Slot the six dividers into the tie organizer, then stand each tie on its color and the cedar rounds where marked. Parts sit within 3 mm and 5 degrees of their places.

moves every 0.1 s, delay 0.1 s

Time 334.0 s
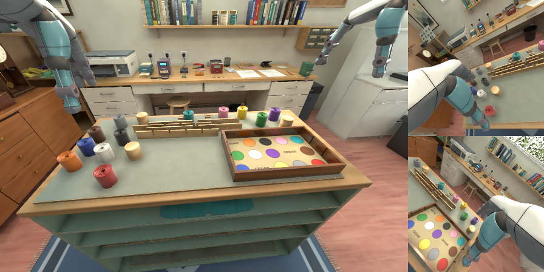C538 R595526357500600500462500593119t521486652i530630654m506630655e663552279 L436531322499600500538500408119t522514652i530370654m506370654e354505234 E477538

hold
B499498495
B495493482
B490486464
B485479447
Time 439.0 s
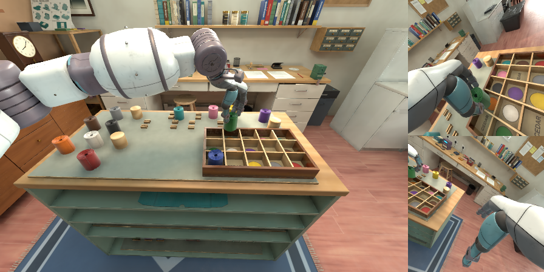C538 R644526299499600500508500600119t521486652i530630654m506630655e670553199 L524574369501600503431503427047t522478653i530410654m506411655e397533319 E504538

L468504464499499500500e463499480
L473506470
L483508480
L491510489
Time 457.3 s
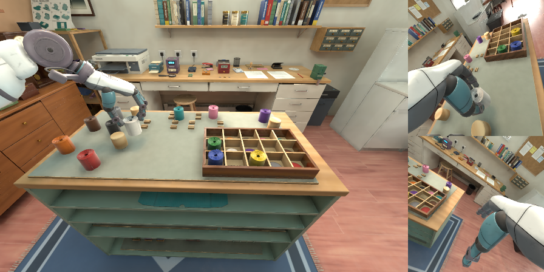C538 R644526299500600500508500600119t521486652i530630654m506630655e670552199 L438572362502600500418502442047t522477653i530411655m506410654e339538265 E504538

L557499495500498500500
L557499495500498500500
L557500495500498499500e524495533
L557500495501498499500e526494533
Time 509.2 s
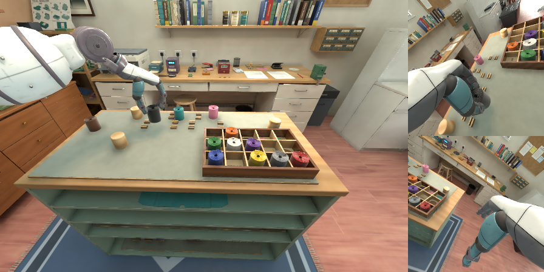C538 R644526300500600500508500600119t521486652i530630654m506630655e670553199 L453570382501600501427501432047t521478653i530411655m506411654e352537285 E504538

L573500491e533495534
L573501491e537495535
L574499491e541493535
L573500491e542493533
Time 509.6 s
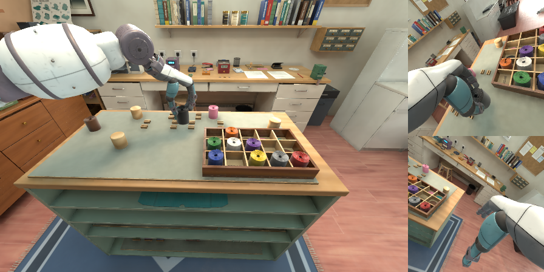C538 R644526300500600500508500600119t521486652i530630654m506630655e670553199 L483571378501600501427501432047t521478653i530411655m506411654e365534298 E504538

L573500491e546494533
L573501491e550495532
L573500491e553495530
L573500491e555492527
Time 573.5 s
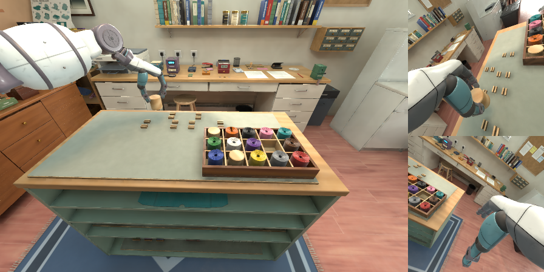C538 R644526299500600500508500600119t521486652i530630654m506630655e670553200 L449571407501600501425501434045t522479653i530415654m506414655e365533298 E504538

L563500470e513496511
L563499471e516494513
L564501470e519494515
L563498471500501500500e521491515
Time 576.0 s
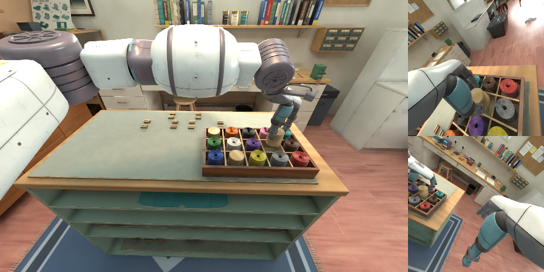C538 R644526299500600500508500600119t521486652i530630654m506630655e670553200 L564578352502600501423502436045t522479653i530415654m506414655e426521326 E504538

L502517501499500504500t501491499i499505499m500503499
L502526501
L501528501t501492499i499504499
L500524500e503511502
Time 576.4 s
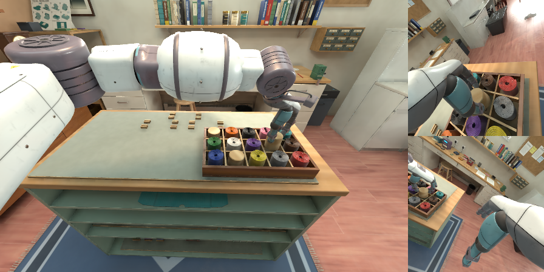C538 R644526299500600500508500600119t521486652i530630654m506630655e670553200 L564584352498600500423499436045t522479653i530414655m505414655e429524327 E504538

L500517500t501493499e503505501
L500508499m500502499
Lt500493499
Li500504500
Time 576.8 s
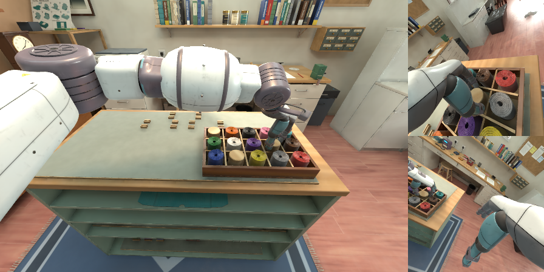C538 R644526299500600500508500600119t521486652i530630654m506630655e670553199 L564591352498600500423499436045t522479653i529414654m505414654e429527327 E504538

hold
hold
hold
hold
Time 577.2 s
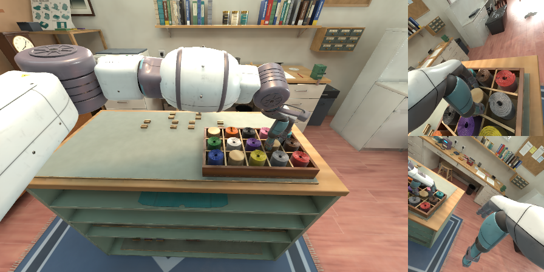C538 R644526299500600500508500600119t521486652i530630654m506630655e670553200 L564591352499600500423499436045t522479653i530414655m505414654e429527327 E504538

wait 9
Lt499493500m501502500
hold
hold
L500501501500500501500t500496499i500502499m500502499
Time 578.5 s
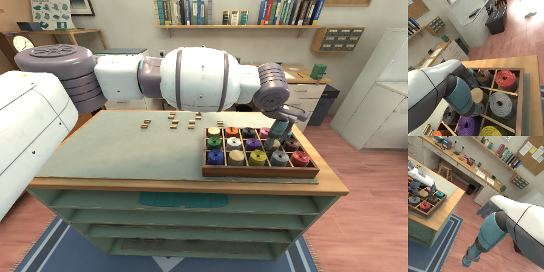C538 R644526299500600500508500600119t521486652i530630654m506630655e670553200 L564591352499600500423499436046t521479654i530414655m506413655e429527327 E504538

Lt500499500i500501500m500501500
Lt501500500i500499500m500499500
L500500500t501500500
Lt501500500i500498500m500498500
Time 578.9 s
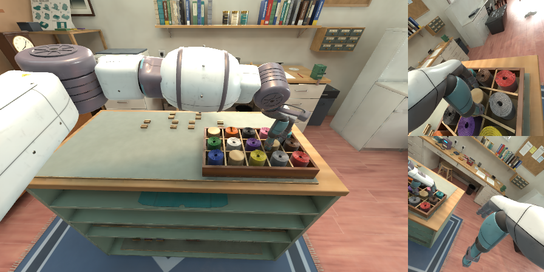C538 R644526299500600500508500600119t521486652i530630654m506630655e670553200 L564591352498600500423499436048t521481654i530414655m506413655e429527327 E504538

Lt500501500i500498500
Lt500504500i500495500m500496500
L500498500i500495500
L500492500i499495500
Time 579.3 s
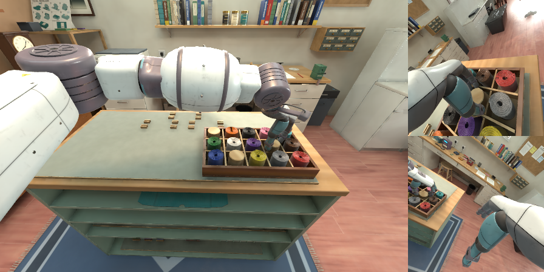C538 R644526299500600500508500600119t521486652i530630654m506630655e670553200 L564591352498600500423499436053t522483654i530410655m506409655e429527327 E504538

L500487500t500499500i500497500m500498500
L500489500t500497500i500497500m500497500
Lt500495500i500499500
Lt500495500
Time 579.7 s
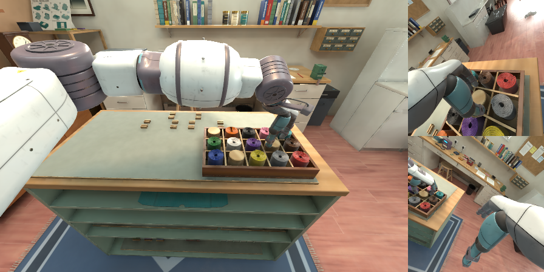C538 R644526299500600500508500600119t521486652i530630654m506630655e670553200 L564587352498600500423498436057t522483654i530406655m506406655e429525327 E504538

hold
hold
L486493493t500501500i500498500m500498500
L470487486500499499500t500505500i500495500m500495500e467490493
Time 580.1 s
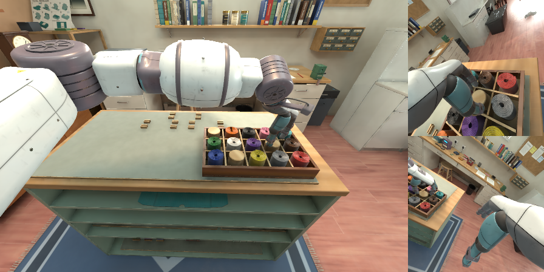C538 R644526299500600500508500600119t521486652i530630654m506630655e670553200 L564587352498600500423498436053t522479654i529406655m506405655e429525327 E504538

L456487481t500506500i500494500m500494500
L450493478500498499500
L449499477500498499500e449499485
L451501478
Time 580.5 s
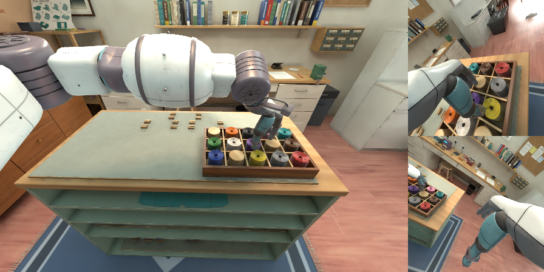C538 R644526300500600500508500600119t521486652i530630654m506630655e670553200 L546583344500600501425501434065t522484654i529400655m506399655e413523324 E504538

L457503481500499500500
L464505484
L476508489499499500500
L488509494
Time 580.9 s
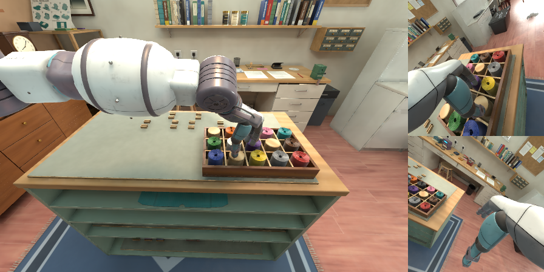C538 R644526299500600500508500600119t521486652i530630654m506630655e670553200 L530584337501600502426502433065t522485654i529400655m506399655e395524317 E504538

L496507498
hold
hold
hold
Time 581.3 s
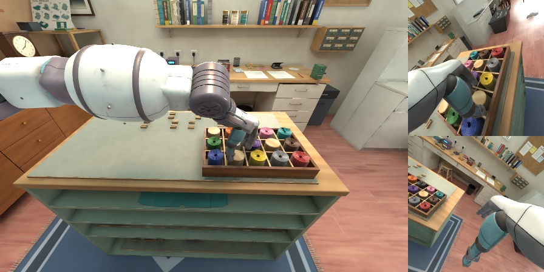C538 R644526299500600500508500600119t521486652i530630654m506630655e670553199 L528586336501600501426501433065t522485654i529400655m506399655e391526315 E504538

hold
hold
L499506500t500497500i500502500m500502500e498499499
L498511500500500499500t500493500i500505500m500506500
L498512500
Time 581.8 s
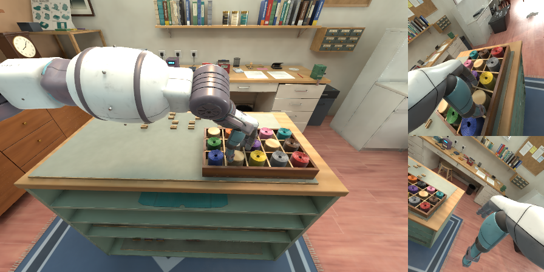C538 R644527300500600500508500600119t521486652i530630654m506630655e670554200 L528589336501600501426501433063t522483654i529401655m506400655e391527316 E504538

L499511499t500495500i500505500m500506500
L500505500t500496500i500506500m500506500
Lt500496500i500506500m500506500
Lt500496500i500506500m500506500
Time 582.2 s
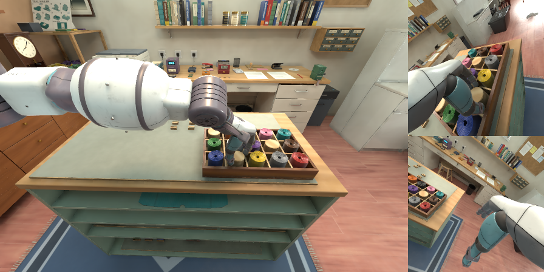C538 R644527300500600500508500600119t521486652i530630654m506630655e670554200 L527592336502600501426502433049t522477654i529408655m506408655e391529316 E504538

Lt500500499i500501499m500501499
Lt500496499i500502499m500501499
Lt500491498i500504499m500502499
Lt500489498i500506499m500503499
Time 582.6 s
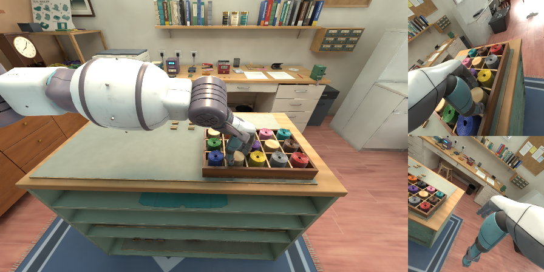C538 R644527300500600500508500600119t521486652i530630654m506630655e670554200 L527592336502600501426502433047t522477653i529410654m506410655e391529316 E504538

Lt500490499
Lm500504499
hold
L500499500
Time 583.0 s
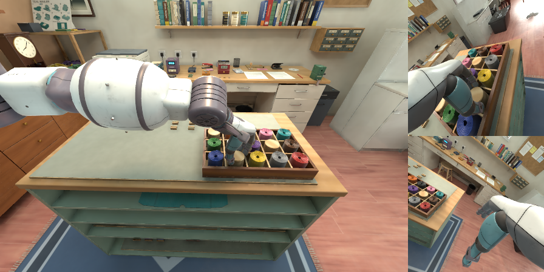C538 R644527300500600500508500600119t521486652i530630654m506630655e670554200 L527592336502600501426502433046t522476653i530410654m505410654e391530316 E504538

L500498500
L500498499
L499500497
hold
L499500499
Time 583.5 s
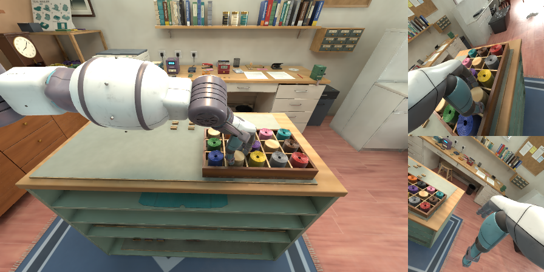C538 R644527300500600500508500600119t521486652i530630654m506630655e670554200 L527592336502600501426502433045t522476653i530410654m505410654e391529316 E504538

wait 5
Lt500492499
L499501499t500493499i500505500m501503500
Lt500494499i500504500
hold
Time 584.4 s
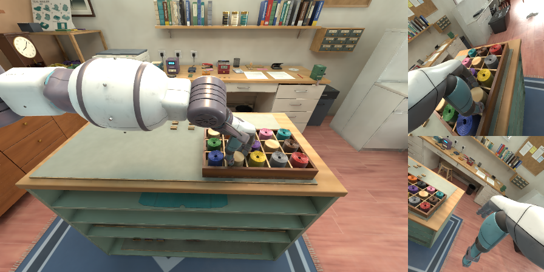C538 R644527300500600500508500600119t521486652i530630654m506630655e670554200 L527592335502600501426502433046t521476653i530410655m506410655e390529315 E504538

Lt501495499m500503499
Li500504499
hold
Li500503499
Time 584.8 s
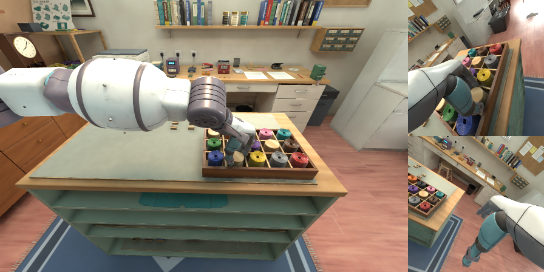C538 R644527300500600500508500600119t521486652i530630654m506630655e670554200 L527592335502600501426502433046t521476653i530410655m506410655e390530315 E504538

Lt501495500
hold
Lt501497500i500503500m500502499
Lt500499500i500501500m500501500
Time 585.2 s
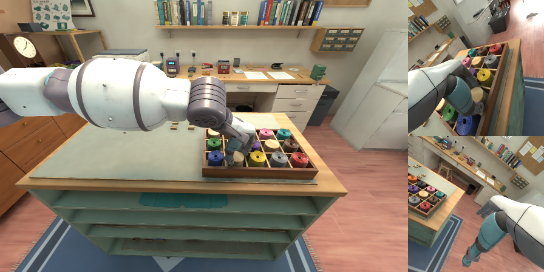C538 R644527300500600500508500600119t521486652i530630654m506630655e670554200 L527592335502600501426502433046t521476653i530410654m506410655e390530315 E504538

L500500500500501500500t500501500i500499500m500499500
hold
Lt500502500i500499500m500499500
Li500499500m500499500
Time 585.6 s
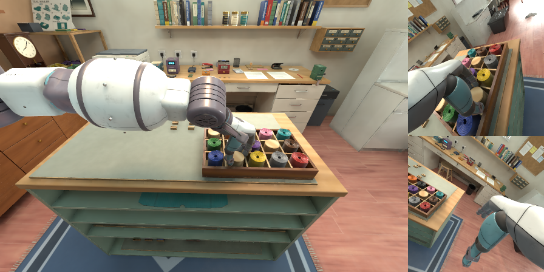C538 R644527300500600500508500600119t521486652i530630654m506630655e670554200 L527592335502600501425502434048t521476653i530408655m506408655e390530315 E504538

Lt500504500i500497500m500497500
Lt500505500
L500498499i500499500
L500491499t501505500
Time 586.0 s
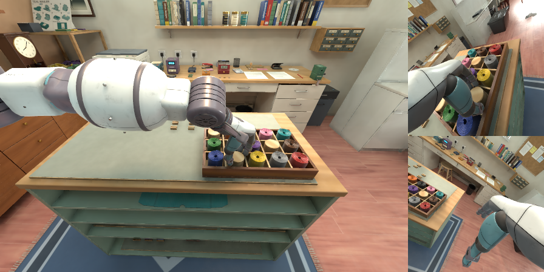C538 R644527300500600500508500600119t521486652i530630654m506630655e670554200 L527592335502600501425502434052t521478653i530405655m506405655e390530315 E504538

L500486499t501505500
L500488500t501500500m500499500
Lt500498500i500499500
Lm500499499
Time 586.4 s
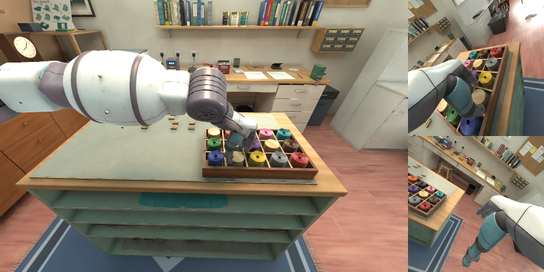C538 R644527300500600500508500600119t521486652i530630654m506630655e670554200 L527588335502600501425502434056t521482653i530405655m506405655e390528315 E504538

hold
L500497500t500501500i500498500m500498500
L499481499500499500500t500505500i500495500m500495500
L498462496500498500500t500508500i500492500m500492500
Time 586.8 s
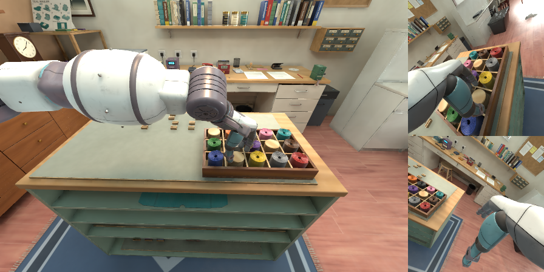C538 R644527300500600500508500600119t521486652i530630654m506630655e670554200 L527587335502600501425502434057t522481653i530404655m506403655e390527315 E504538

L494451487500494500500t500510500i500490500m500490500
L489451477500490501500t500508500i500492500e496467491
L483460467499487501500m500496500e492467488
L479468461499487501500e490470486
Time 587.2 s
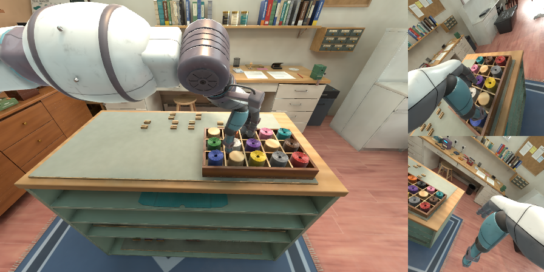C538 R644526300500600500508500600119t521486652i530630654m506630655e670553199 L523567329501600502432502426078t521491653i530393655m506393655e389516312 E504538

L479475461499489501500e491475487
L482482466499491501500e494479489
L487488475499493501500
L492492484499495501500
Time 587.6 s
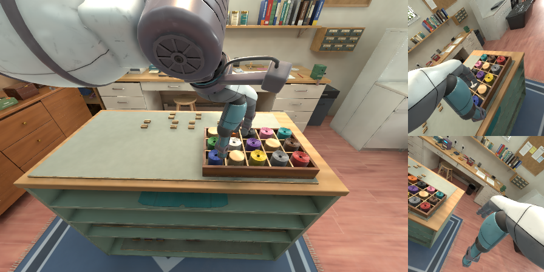C538 R644526299500600500508500600119t521486652i530630654m506630655e670553200 L516558314501600501444501417080t521492653i530392655m506392654e385506307 E504538

L496497492
hold
hold
hold
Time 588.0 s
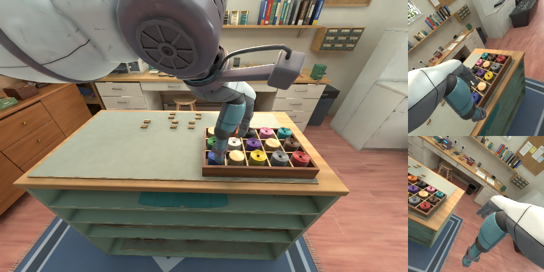C538 R644526299500600500508500600119t521486652i530630654m506630655e670553200 L514556311500600500447500415080t521492653i530392655m506392654e384503306 E504538

hold
hold
hold
hold
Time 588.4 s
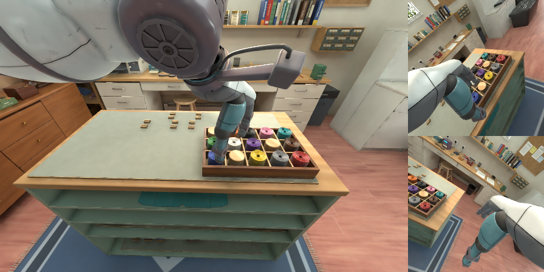C538 R644526299500600500508500600119t521486652i530630654m506630655e670553200 L514556311500600500447500415080t521492653i530392655m506392654e384503306 E504538

hold
hold
hold
hold
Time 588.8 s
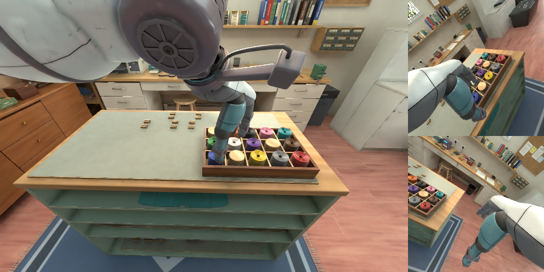C538 R644526299500600500508500600119t521486652i530630654m506630655e670553200 L514556311500600500447500415080t521492653i530392655m506392654e384503306 E504538

done
